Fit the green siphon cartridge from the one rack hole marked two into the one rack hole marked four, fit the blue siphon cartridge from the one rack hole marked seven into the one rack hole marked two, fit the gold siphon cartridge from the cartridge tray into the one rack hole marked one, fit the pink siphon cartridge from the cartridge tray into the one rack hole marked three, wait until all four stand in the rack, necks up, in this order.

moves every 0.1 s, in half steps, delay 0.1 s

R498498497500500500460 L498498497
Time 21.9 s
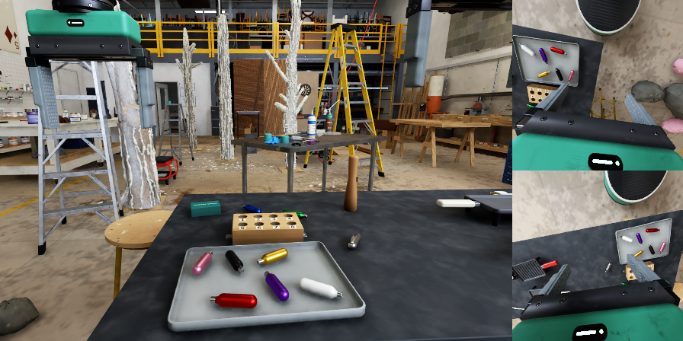C513 R561496332500600500400500494110e614481266 L452507341500600500400500494110e363473323

R494502506501506502460
R489510518502514503460
R480524541501528506460
R469540566502546511500
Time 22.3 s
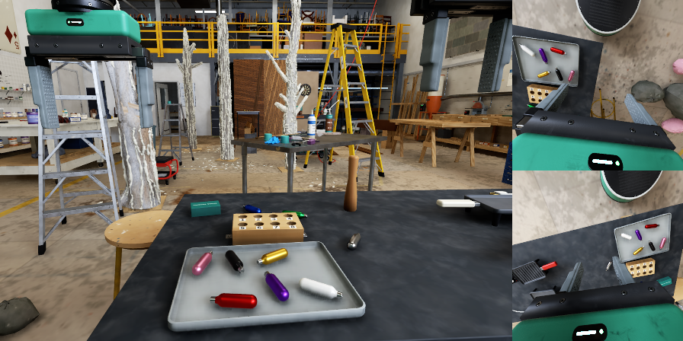C513 R559499336498600500400498504037e613481268 L452507340500600500400500494110e363473323

R460554587502560515500
R457562601501570518500 L497500499
R453564608498574520500
R452566609497576523500e466516566
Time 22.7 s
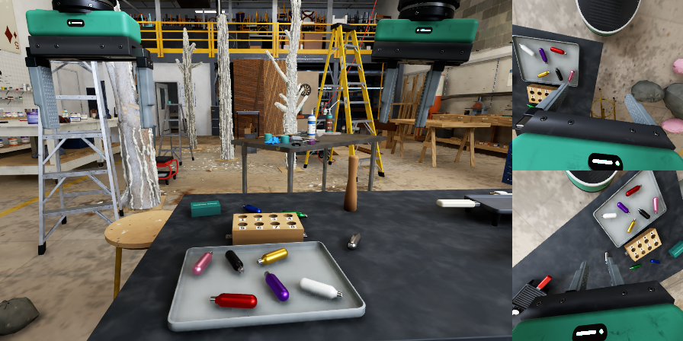C513 R552510353488599503411488543036e610483276 L452507341500600500400500494110e363473323

R452566609494576522500e465518564
R453566608492574523500e461522564
R452566609491574524500e454528568
R453566608488572523500e448532569
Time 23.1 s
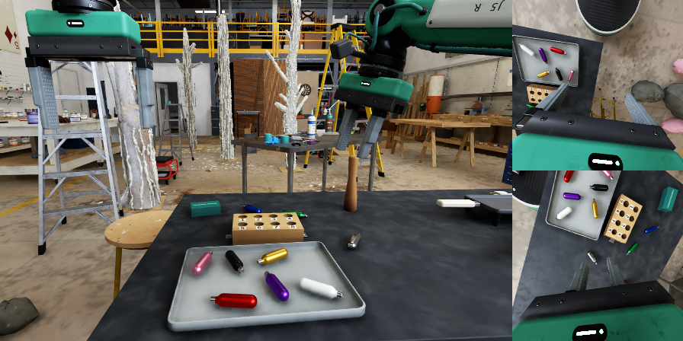C513 R541526379474596507454481587036e601489293 L452507341500600500400500494110e363472323

R453566610486572524500e441532571
R453568610483572526500e434534573
R454566605483568526500
R458566596482562524500
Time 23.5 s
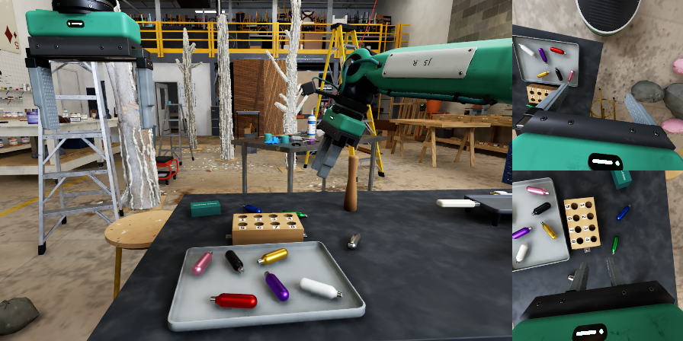C513 R532540401462592511504490599036e588495307 L452507341500600500400500494110e363473323

R467562575486550520500
R476558551491534512500
R487544526497518506500
R493528508499508503500
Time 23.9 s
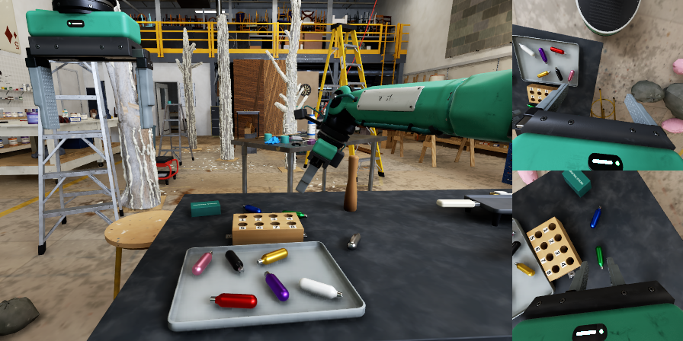C513 R527553413456589514530500595036e579502315 L452507341500600500400500494110e363473323

R500512500
hold
hold
hold
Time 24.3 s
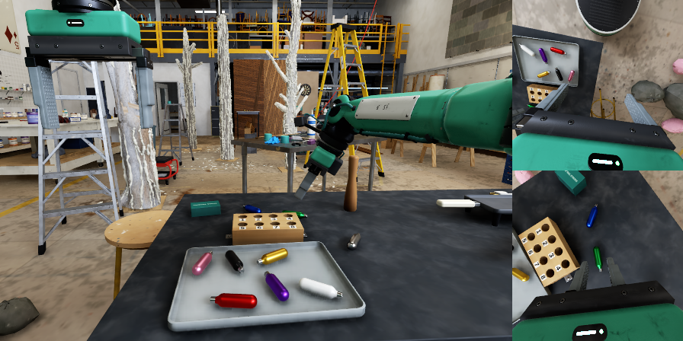C513 R527554413455588515531500595036e578502315 L452507341500600500400500494110e363473323

hold
hold
R495496496
R495494496
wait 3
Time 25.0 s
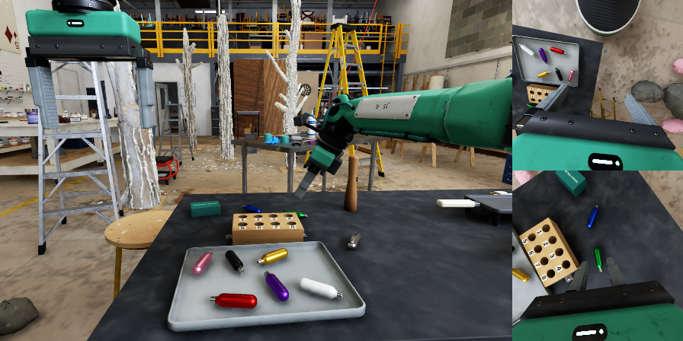C513 R526554413455588515531500595036e578502315 L452507341500600500400500494110e363473323

R496508498500498500500
R494522497500496500500
R494544497500494500500
R494556497500494500500
